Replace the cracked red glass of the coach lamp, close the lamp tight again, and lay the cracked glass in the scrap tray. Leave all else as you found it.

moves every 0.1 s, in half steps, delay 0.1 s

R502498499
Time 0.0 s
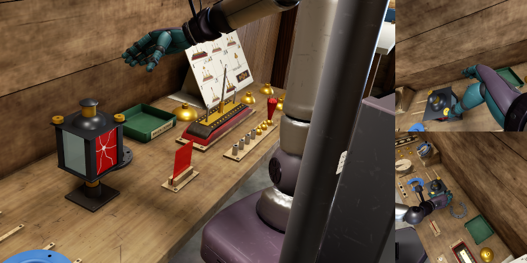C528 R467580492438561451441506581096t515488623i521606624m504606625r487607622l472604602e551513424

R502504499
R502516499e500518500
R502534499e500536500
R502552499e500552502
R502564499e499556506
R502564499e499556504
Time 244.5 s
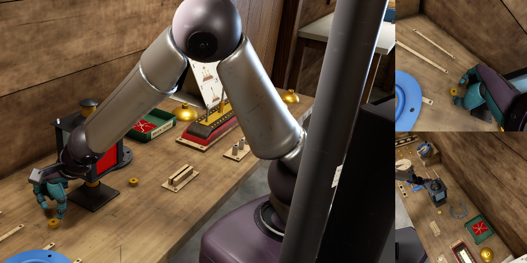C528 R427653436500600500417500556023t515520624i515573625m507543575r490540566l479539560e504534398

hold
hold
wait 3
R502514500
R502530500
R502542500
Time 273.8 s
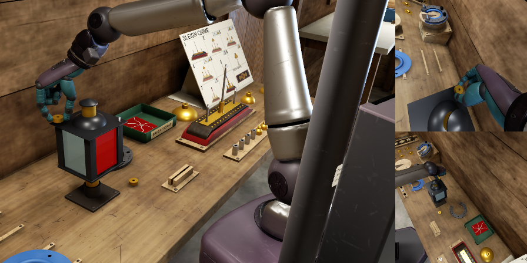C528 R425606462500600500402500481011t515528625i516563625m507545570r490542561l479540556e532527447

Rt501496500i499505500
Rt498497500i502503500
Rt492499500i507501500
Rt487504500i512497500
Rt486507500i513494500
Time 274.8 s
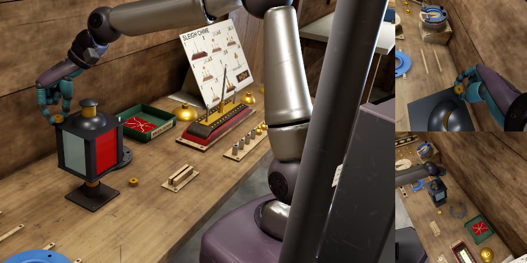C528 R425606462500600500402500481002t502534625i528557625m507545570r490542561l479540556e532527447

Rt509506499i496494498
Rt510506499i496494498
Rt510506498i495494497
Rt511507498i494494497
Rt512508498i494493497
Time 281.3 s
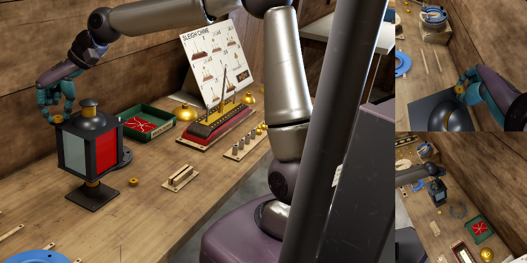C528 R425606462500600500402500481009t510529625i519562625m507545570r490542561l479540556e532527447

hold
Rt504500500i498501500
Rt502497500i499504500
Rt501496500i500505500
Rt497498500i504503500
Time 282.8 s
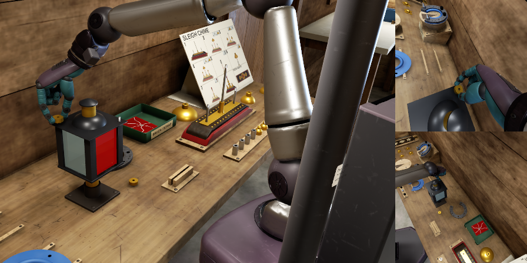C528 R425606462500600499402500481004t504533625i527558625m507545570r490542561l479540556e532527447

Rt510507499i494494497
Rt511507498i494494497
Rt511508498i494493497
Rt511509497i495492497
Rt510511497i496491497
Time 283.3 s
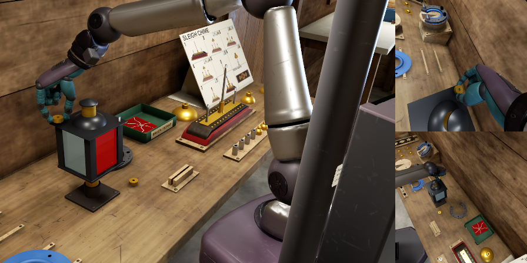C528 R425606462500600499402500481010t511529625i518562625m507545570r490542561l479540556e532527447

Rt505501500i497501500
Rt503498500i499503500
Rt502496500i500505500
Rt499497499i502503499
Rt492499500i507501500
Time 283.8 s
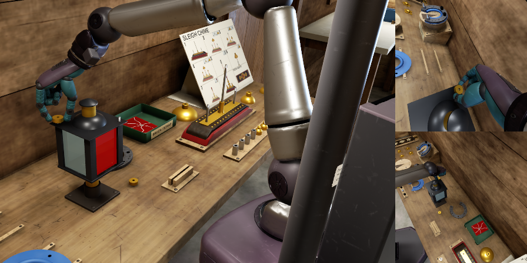C528 R425606462500600500402500481015t516525625i516567625m507545570r490542561l479540556e532527447

Rt487504500i512497500
Rt486507500i513494500
Rt492508500i508493500
Rt500509499i501492499
Rt506510499i495490498
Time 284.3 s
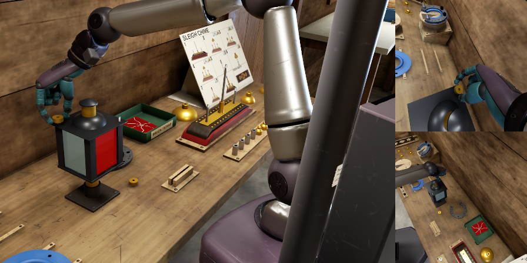C528 R425606462500600500402500481003t502534625i530558625m507545570r490542561l479540556e532527447

Rt508510498i494490497
R502500499t509506499i495493498
hold
Rt509506499i495494498
Rt510506498i494494497
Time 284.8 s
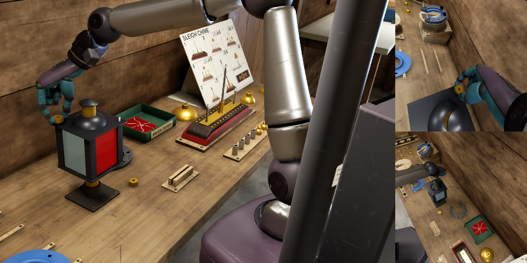C528 R425606462500600500402500481003t504533624i526558625m507545570r490542561l479540556e532527447

Rt511507498i494494497
Rt512508498i495493497
R504498501t511509498i495493497
Rt511510497i496492497
Rt509511497i497491497
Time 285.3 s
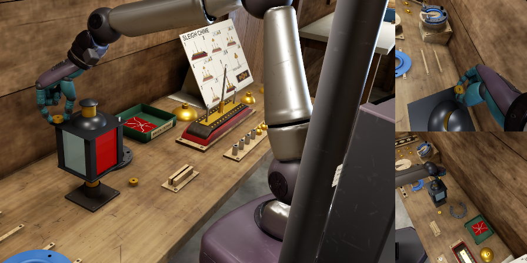C528 R425606462500600499402500481010t512529625i518562625m507545570r490542561l479540556e532527447

Rt504499500i498502500
Rt502496500i499504500
Rt500496500i501504500
Rt495498500i505502500
Rt488502500i510499500
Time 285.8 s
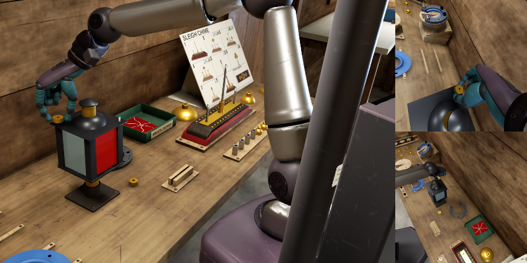C528 R425606462500600500402500481016t515525625i517567625m507545570r490542561l479540556e532527447

Rt486506500i513495500
Rt489508500i510493500
Rt497508499i504493499
Rt504509499i497491498
Rt508510499i494490498
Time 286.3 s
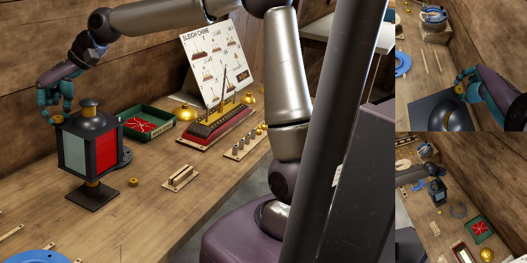C528 R425606462500600500402500481002t502534624i530558625m507545570r490542561l479540556e532527447

Rt509507500
Ri495493498
Rt509506499
Rt510506498i495494497
Rt511507498i494494497
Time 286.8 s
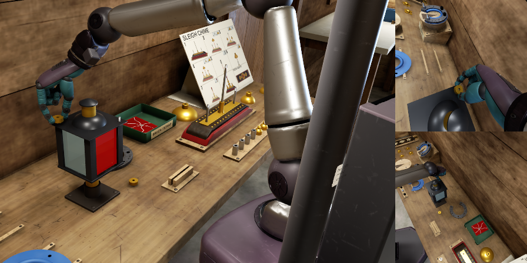C528 R425606462500600500402500481005t505532625i525559626m507545570r490542561l479540556e532527447

Rt512507498i494494497
Ri494493497
Rt510510497i495491497
Rt509511497
Rt504500499i497501499
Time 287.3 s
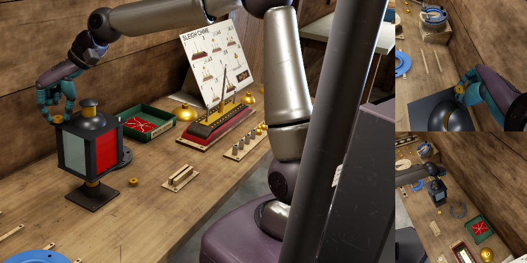C528 R425606462500600500402500481010t514529625i516563626m507545570r490542561l479540556e532527447

Rt502497500i499503500
Rt501496500i500504500
Rt497497500i503503500
Rt492500500i509500500
Rt487504500i513496500
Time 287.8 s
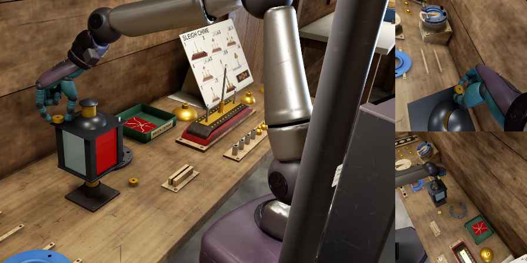C528 R425606462500600500402500481015t510525625i522566625m507545570r490542561l479540556e532527447

Rt487507500i512494500
Rt493508499i506493499
Rt501509499i499492498
Rt507510499i495490498
Rt508510499i494490498
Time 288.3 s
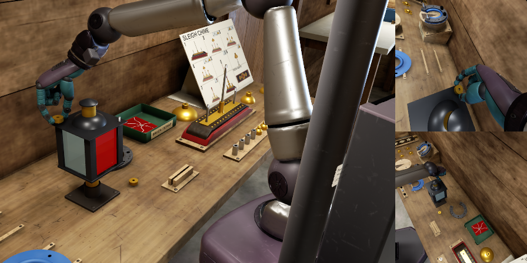C528 R425606463500600500402500481002t503534624i528557625m507545570r490542561l479540556e532527447

Rt509507500i496493498
Rt509506499i496494497
Rt510506499i495494497
Rt510506498i494494497
Rt511507498i494494497
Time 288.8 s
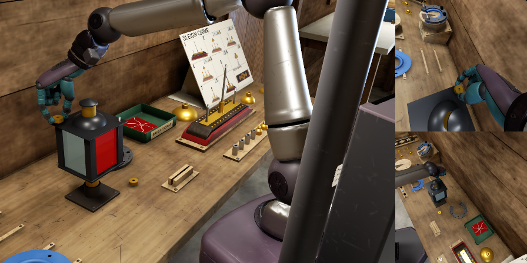C528 R425606462500600500402500481005t505532625i525560625m507545570r490542561l479540556e532527447

Rt511508498i494493497
Rt511509497i495492497
Rt510510497i496491497
hold
Rt503499500i498502500
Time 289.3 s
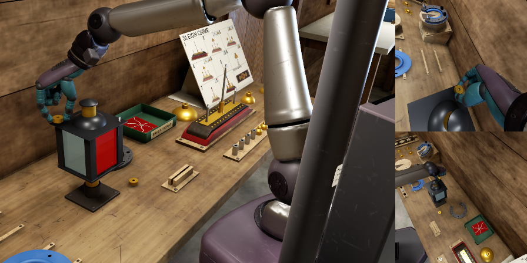C528 R425606462500600500402500481010t515528625i516562625m507545570r490542561l479540556e532527447

Rt502496500i499505500
Rt499496500i501504500
Rt494498500i506502500
Rt488503500i511498500
Rt486506500i513494500
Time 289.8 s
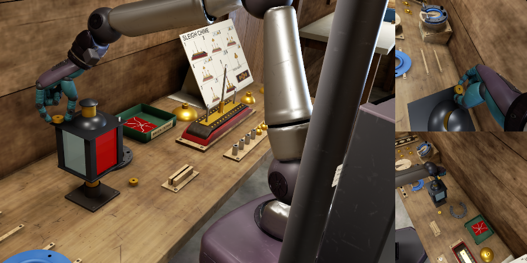C528 R425606462500600500402500481015t510525625i522566625m507545570r490542561l479540556e532527447

Rt490508500i509493500
Rt498508499i502492499
Rt505510499i496491498
Rt508510498i494490497
Rt509507500i495493498
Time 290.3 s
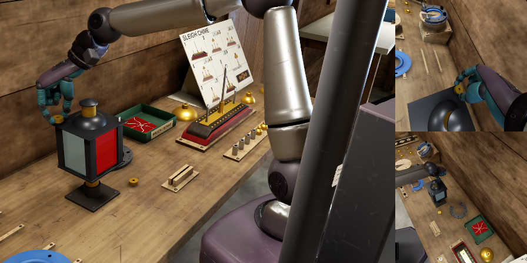C528 R425606462500600500402500481002t502534624i528558625m507545570r490542561l479540556e532527447

hold
Rt509506499i495494497
Rt510506498
Rt511506498i494494497
Rt511507498i494493497
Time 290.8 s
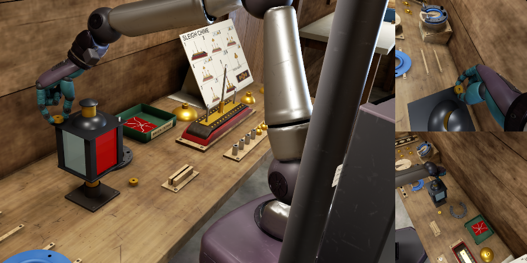C528 R425606462500600500402500481007t507530625i522561625m507545570r490542561l479540556e532527447

Rt511509497i494492497
Rt510510497
Rt509511497i498491497
Rt504500500i498501500
Rt503497500i499504500
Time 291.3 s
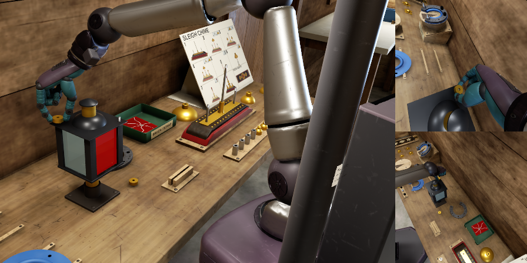C528 R425606462500600500402500481011t515528625i516563625m507545570r490542561l479540556e532527447

Rt501496500i500504500
Rt496498500i504503500
Rt490501500i510500500
Rt486505500i513495500
Rt487507500i511493500
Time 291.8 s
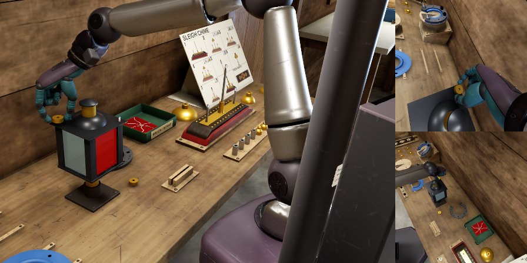C528 R425606462500600500402500481013t507527625i525565625m507545570r490542561l479540556e532527447

Rt495508499i505493499
Rt503509499i498491498
Rt508510499i494490498
R502500499t509507500
Ri495493498
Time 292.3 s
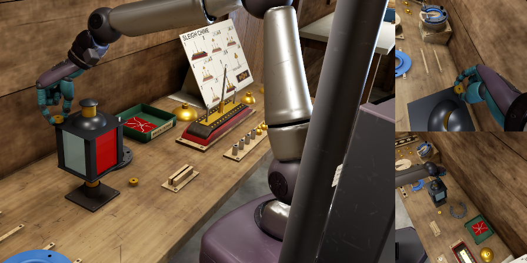C528 R425606462500600500402500481002t503534625i528557625m507545570r490542561l479540556e532527447

Rt509506499i496494497
Rt510506498i495494497
Rt511506498i495494497
Rt512507498i494494497
Ri494493497
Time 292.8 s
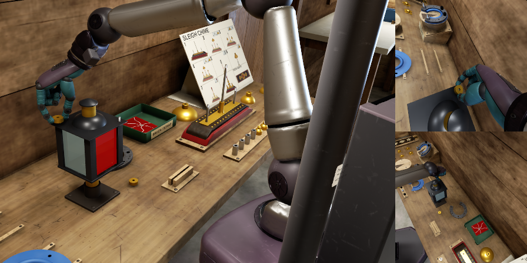C528 R425606462500600500402500481007t507530624i523560625m507545570r490542561l479540556e532527447

Rt511510497i495492497
Rt510511497i496491497
Rt506501500i497501500
R504498501t504498500i499503500
Rt502496500i500505500
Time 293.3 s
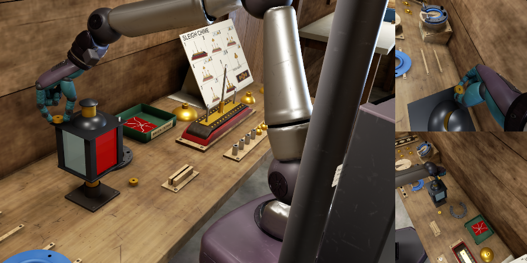C528 R425606462500600500402500481012t516527625i515564625m507545570r490542561l479540556e532527447

Rt498497500i502503500
Rt492499500i507501500
Rt487504500i512497500
Rt487507500i513494500
Rt492508500i508493500
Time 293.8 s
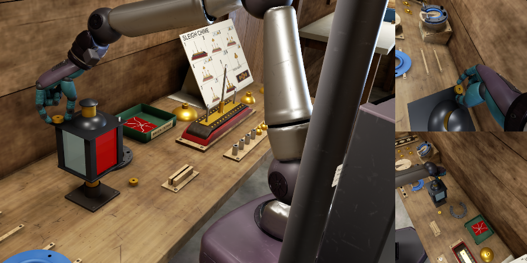C528 R425606462500600500402500481009t502529625i530563625m507545570r490542561l479540556e532527447

Rt500509499i501492499
Rt506510499i495490498
Rt508510498i494490497
Rt508506499i495493498
Rt508506499
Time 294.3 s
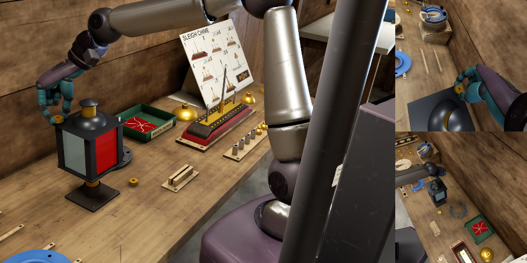C528 R425606463500600500402500481002t503534625i528558625m507545570r490542561l479540556e532527447

Rt509506499i495494497
Rt510506499i494494497
Rt511507498i494494497
Rt511508498i494493497
Rt511509497i495492497
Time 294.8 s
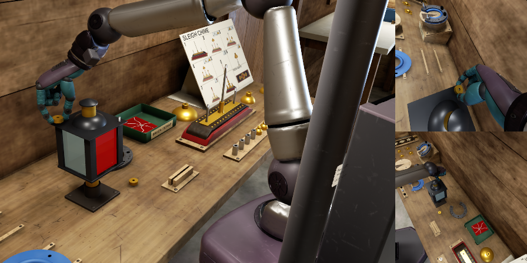C528 R425606462500600499402500481009t509529625i520562625m507545570r490542561l479540556e532527447

Rt510510497i496491497
Rt509511497
Rt504499500i498502500
Rt502496500i499504500
Rt500496500i500504500
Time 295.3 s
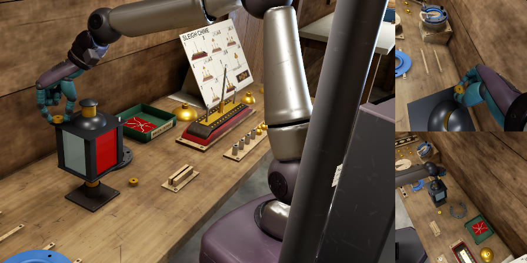C528 R425606462500600500402500481014t516526625i516565625m507545570r490542561l479540556e532527447

Rt495498500i505502500
Rt489502500i510499500
Rt486506500i513495500
Rt489508499i510493499
Rt496508499i503493499
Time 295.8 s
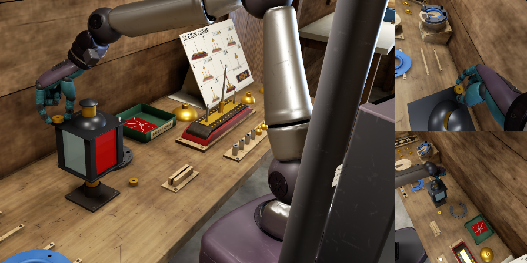C528 R425606462500600500402500481009t502530625i529562625m507545570r490542561l479540556e532527447

Rt504509499i497491498
Rt507510499i494490498
Rt509507500
Ri496493498
Rt509506499i496494497
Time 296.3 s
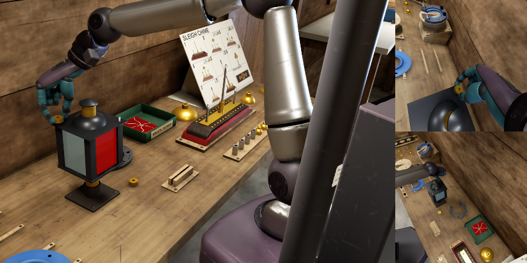C528 R425606462500600500402500481002t503534625i527558625m507545570r490542561l479540556e532527447

Rt510506498i495494497
Rt511506498i494494497
Rt511507498i494493497
Rt511508498i494493497
Rt510510497i495492497
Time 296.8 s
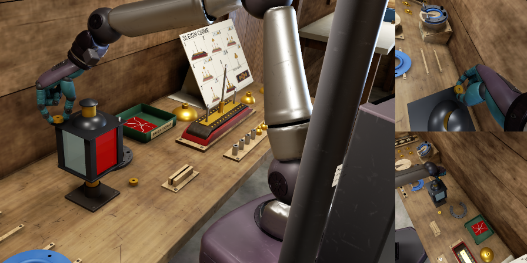C528 R425606462500600500402500481009t509529625i520562625m507545570r490542561l479540556e532527447

Rt510511497
Rt505500500i498500500
Rt503497500i499503500
Rt501496500i499504500
Rt497497500i503503500
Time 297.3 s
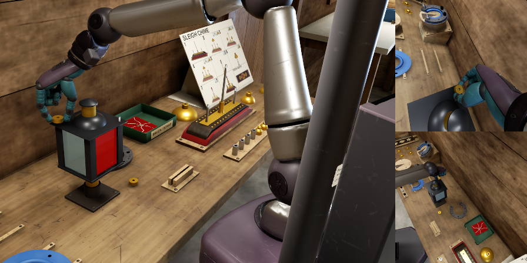C528 R425606462500600500402500481014t516526625i516565625m507545570r490542561l479540556e532527447

Rt491500500i508500500
Rt486504500i513496500
Rt487507500i512494500
Rt493508499i506493499
Rt501509499i499492498
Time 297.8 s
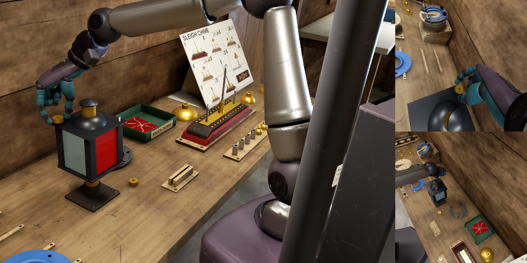C528 R425606462500600500402500481007t501531625i530561625m507545570r490542561l479540556e532527447

Rt507510499i495490498
Rt508510499i494491498
Rt509506499i496493498
R502500499t509506499i496494497
Rt510506499i496494497
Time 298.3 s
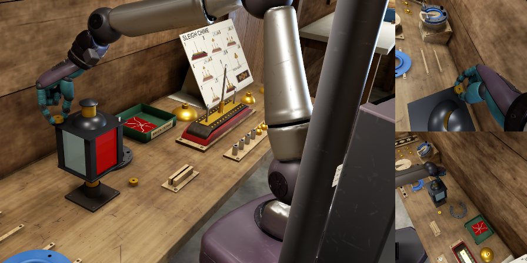C528 R425606462500600500402500481003t504533624i527558625m507545570r490542561l479540556e532527447

Rt510506498i494494497
Rt511507498i494494497
Rt512508498i494493497
Rt511509498i495492498
Rt510510497i496492497
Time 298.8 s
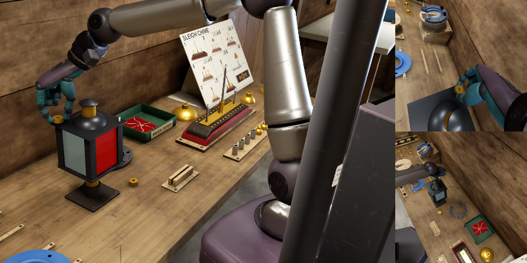C528 R425606462500600500402500481009t511529625i519562625m507545570r490542561l479540556e532527447

Ri498491497
Rt504499500i498502500
Rt502496500i499505500
Rt500497500i501505500
Rt494499500i506502500
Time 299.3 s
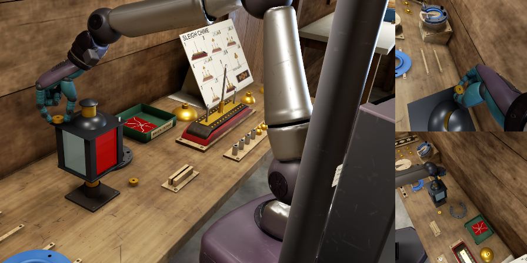C528 R425607462500600499402500481015t516525625i516566625m507545570r490542561l479540556e532527447

Rt488502500i511498500
Rt486506500i513494500
Rt490507500i509493500
Rt498508499i502492499
Rt505510499i496490498
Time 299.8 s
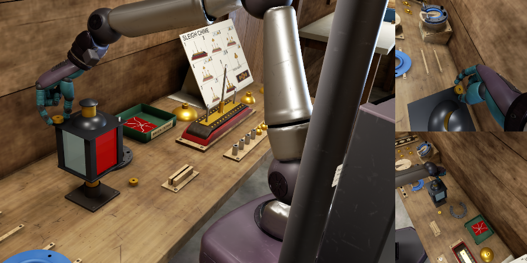C528 R425607462500600500402500481005t501532625i530560625m507545570r490542561l479540556e532527447

Rt508511498i494490497
Rt509507500i496493498
Ri496494498
Rt509506499i495494498
Rt510506498i494494497
Rt511507498i494494497
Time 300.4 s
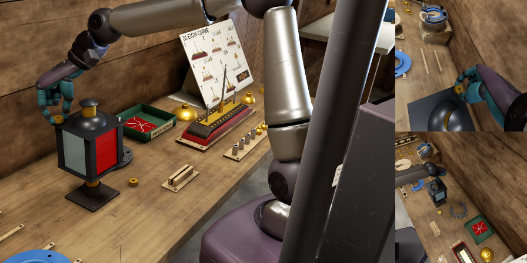C528 R425606462500600500402500481005t505532625i525559625m507545570r490542561l479540556e532527447

Rt512508498i495493497
R504498501t511509497i495493497
Rt511510497i496492497
Ri497491497
Rt504500500i498501500
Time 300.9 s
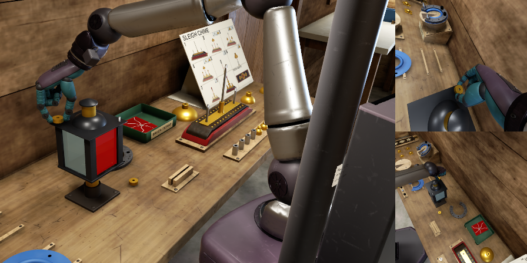C528 R425607462500600500402500481010t514529625i517562625m507545570r490542561l479540556e532527447

Rt502497500i499504500
Rt501496500i500504500
Rt496498500i504503500
Rt490501500i510500500
Rt486505500i513496500
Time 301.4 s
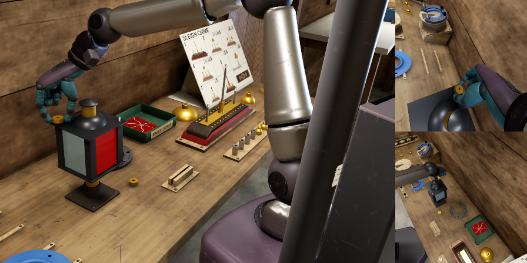C528 R425607462500600500402500481016t514525625i518567625m507545570r490542561l479540556e532527447

Rt487507500i511493500
Rt495508499i505492499
Rt503509499i498491498
Rt508510499i494490498
Rt509507500
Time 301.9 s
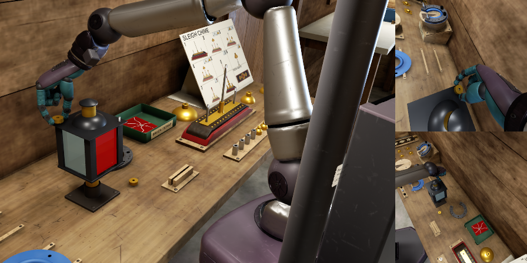C528 R425607463500600500402500481002t502534624i529558625m507545570r490542561l479540556e532527447

Ri495493498
Rt509506499
Rt510506498i495494497
Rt511506498i495494497
Rt511507498i494494497
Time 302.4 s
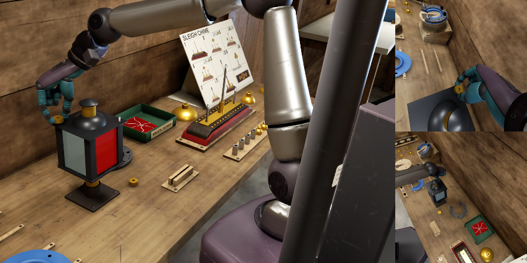C528 R425607462500600500402500481005t505532625i525559625m507545570r490542561l479540556e532527447

Rt511508498i494493497
Rt511509498i495492497
Rt510510497i496491497
Rt505500500i497500500
Rt503498500i498503500
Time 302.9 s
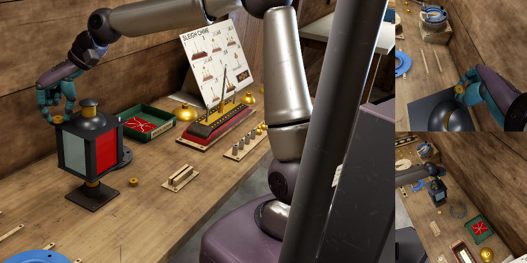C528 R425607462500600500402500481011t515528625i516563626m507545570r490542561l479540556e532527447

Rt501496500i499504500
Rt498497499i502503499
Rt492499499i507501499
Rt487503500i512497500
Rt487507500i513494500
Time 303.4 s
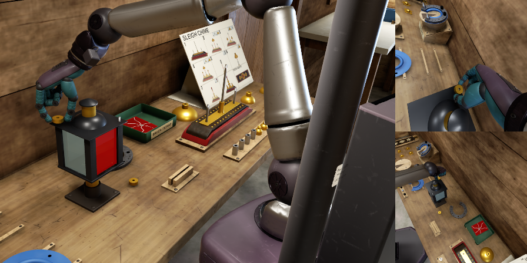C528 R425607462500600500402500481015t511525624i520566625m507545570r490542561l479540556e532527447

Rt492508500i508493500
Rt500509499i501492499
Rt506510499i495490498
Rt508510499i494490498
Rt508506500i495493498
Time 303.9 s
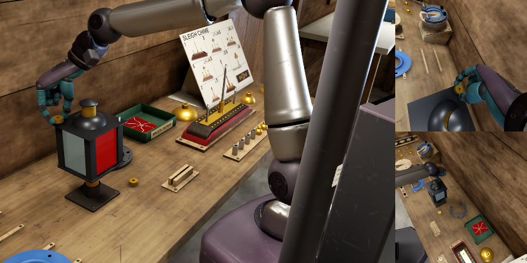C528 R425607463500600500402500481002t503534624i529557625m507545570r490542561l479540556e532527447

Rt508506499
Rt509506499i495494497
Rt510506498i494494497
Rt511507498i494494497
Rt511508498i494493497
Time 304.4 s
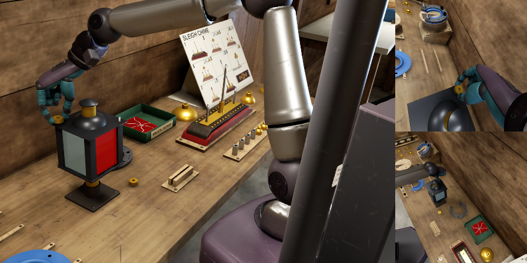C528 R425607462500600499402500481006t506531625i524560625m507545570r490542561l479540556e532527447

Rt511509498i495492497
Rt510510497i496491497
Rt509511497
Rt504499500i498502500
Rt502496500i499504500
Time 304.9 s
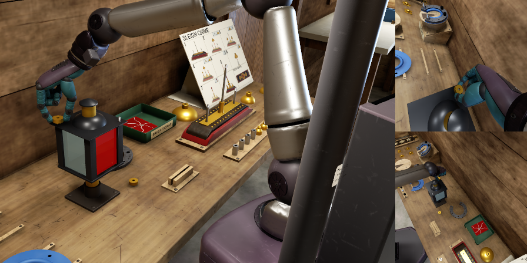C528 R425607462500600500402500481010t515528625i516563625m507545570r490542561l479540556e532527447

Rt500496500i500504500
Rt495498500i505502500
Rt489502500i510499500
Rt486506500i513495500
Rt489508499i510493499
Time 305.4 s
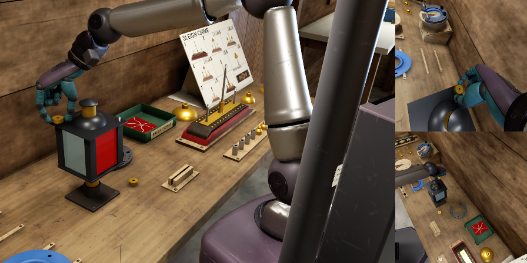C528 R425607462500600500402500481014t508526625i523566626m507545570r490542561l479540556e532527447

Rt497508499i504493499
Rt504509499i497491498
Rt508510499i494490498
Rt509507500
Ri495493498
